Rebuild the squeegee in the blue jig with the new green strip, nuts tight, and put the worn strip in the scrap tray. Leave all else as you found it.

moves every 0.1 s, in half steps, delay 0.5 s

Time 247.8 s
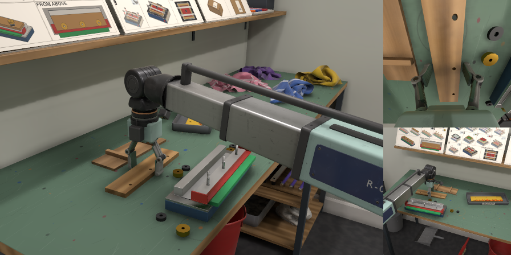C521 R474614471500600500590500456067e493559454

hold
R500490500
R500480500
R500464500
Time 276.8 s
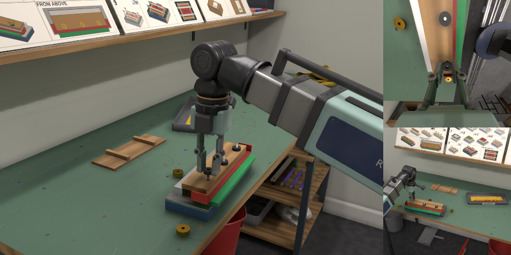C521 R512593433500600500590500456021e531542417

R500510500
R500508500
hold
hold
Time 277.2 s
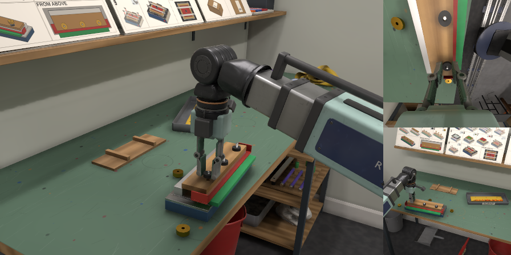C521 R512595433500600500590500456021e531544417

hold
R500502500500500500513
hold
hold
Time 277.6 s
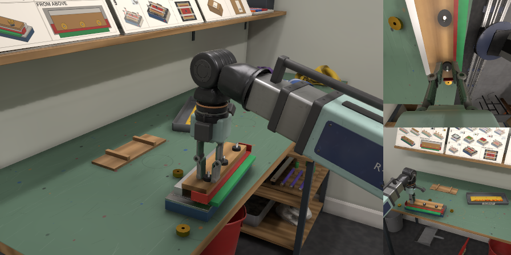C521 R512597433500600500590500456021e531546417

hold
R500494500
R500486500
R500476500
R500464498
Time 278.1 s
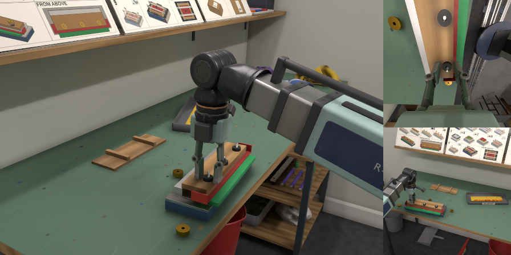C521 R512597433500600500590500456034e531546417

R496460489500496500500
R486460472500488500500
R475470446500476500503
R461484418500466500500
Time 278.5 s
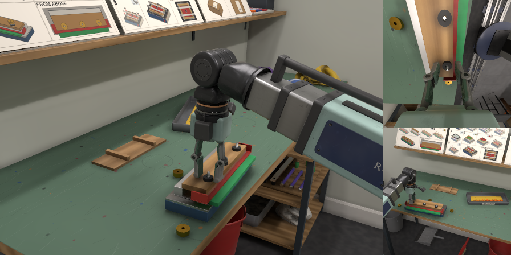C521 R512596433500600500590500456034e531546417

R452504402500456500506
R449530396500452500500
R456558411500450500500
R469582435498452500500
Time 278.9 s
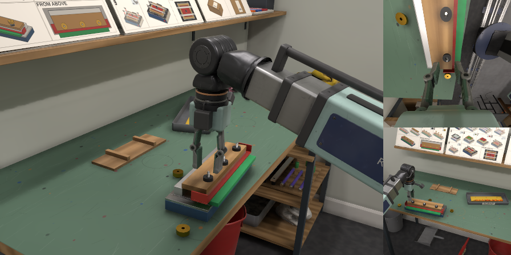C521 R512590431500600500591500458034e530540416

R482586461498458500500
R490572482498470500500
R496548493500482500500
hold
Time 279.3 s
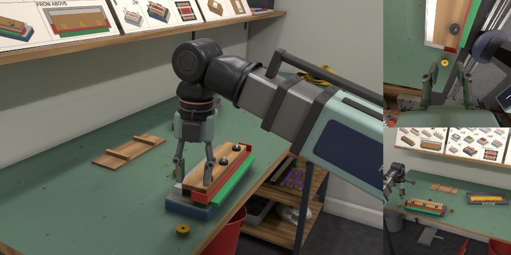C521 R503591414500600501599500484040e525540403

hold
hold
R500500500
hold
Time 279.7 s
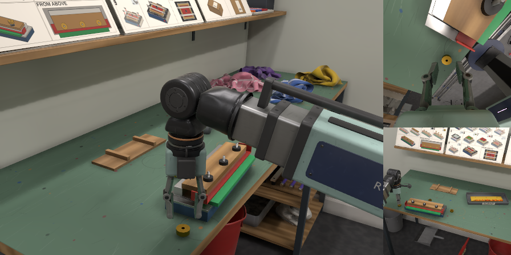C521 R500603407500600500600500506040e522551396

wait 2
R500514500
R500528500
R500536500
R500536500
R500526500
hold
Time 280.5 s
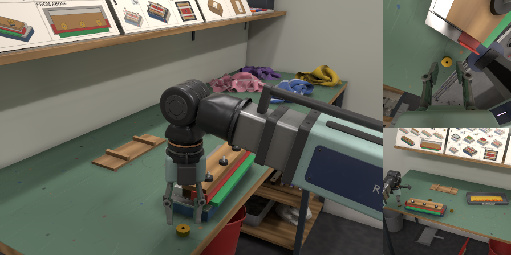C521 R500606407500600500600500510040e522554395

hold
hold
R500500498500500500481
hold
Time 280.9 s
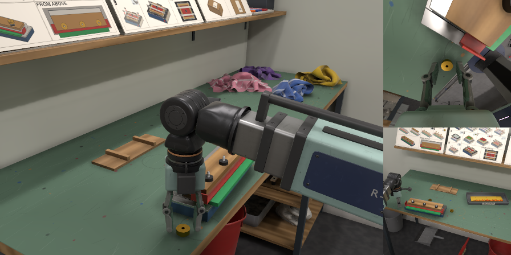C521 R500612407501600500600499510040e522558395

hold
hold
hold
R500500500500500500493
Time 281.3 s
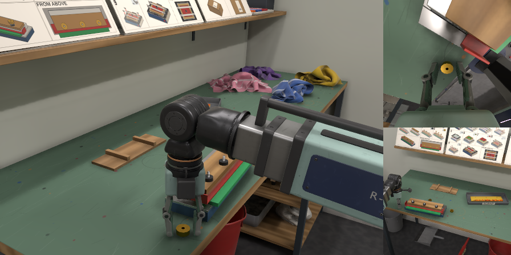C521 R500613407500600500600500510040e522559395

R500500500500500500504
hold
hold
hold
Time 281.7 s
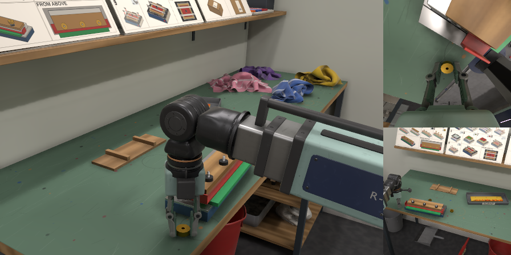C521 R500613407500600500600500509027e522559395

hold
hold
R500492500
R500482500
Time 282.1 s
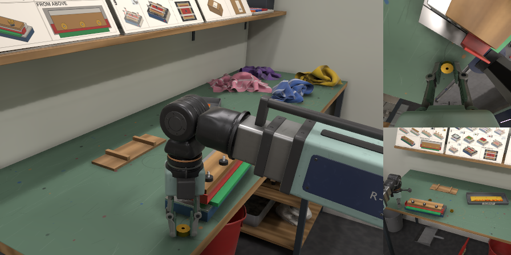C521 R500613407500600500600500509027e522559395

R500466500
R500454502500498500500
R501434504500488500500
R504418509500476500500
R513406526500464500500
R524406546500454500500
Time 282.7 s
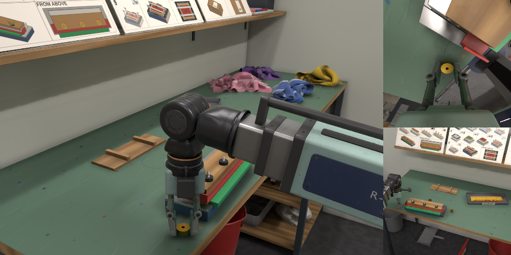C521 R500612407500600500600500509027e522558395

R537428572500452500500
R545454593500452500500
R549482600500454500500
R548500596500458500500
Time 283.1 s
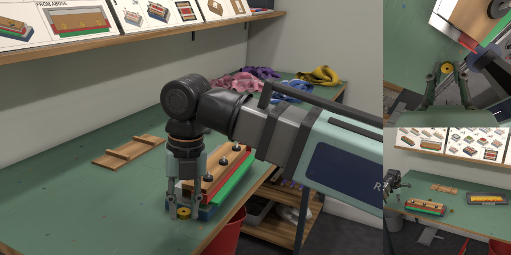C521 R500602407500600500599500515027e522550396

R537512572500468498500
R524518548502480498500
R511514524
hold
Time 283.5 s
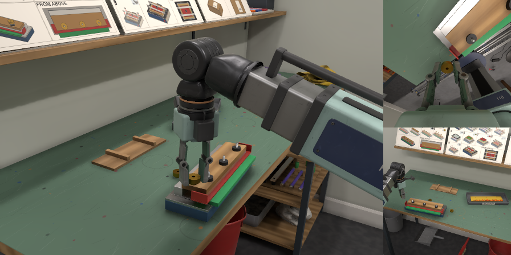C521 R505589418500600500591500541027e526539405

hold
hold
R500500500
hold
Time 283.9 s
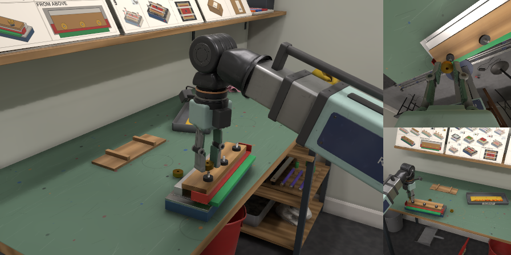C521 R512590431500600499581500559027e530540416

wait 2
R500502500
R500506500
R500508500
R500510500
R500510500
R500510500
